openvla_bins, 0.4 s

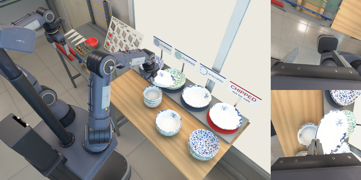R 105 -62 1160, 20 50 84, 72 -65 22, 3. L -454 -248 1135, 5 63 77, 83 40 -38, 110. Base. Camera 1084, -5 -63 -78

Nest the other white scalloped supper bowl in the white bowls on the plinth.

203 144 112 128 128 128 0 128 128 128 128 128 128 255 128 128 128
